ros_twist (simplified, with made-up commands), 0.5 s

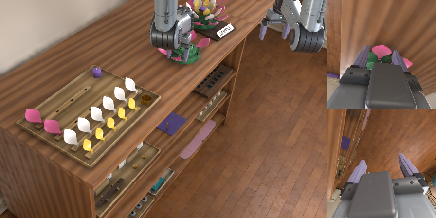R 274 -297 176, 0 0 -100, 0 -100 0, 94. L 308 114 56, -1 0 -100, 47 89 0, 67. Base. Camera -1085 437 1071, 71 -14 -69, -14 -99 6

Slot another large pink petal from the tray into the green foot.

right_twist: {linear: {x: 0.000, y: 0.000, z: 0.000}, angular: {x: 0.00, y: 0.00, z: 0.00}}
right_gripper: {position: 0.094}
left_twist: {linear: {x: -0.114, y: 0.163, z: 0.074}, angular: {x: -0.01, y: -0.03, z: -0.56}}
left_gripper: {position: 0.067}
cmd_vel: {linear: {x: 0.000, y: 0.000}, angular: {z: 0.000}}
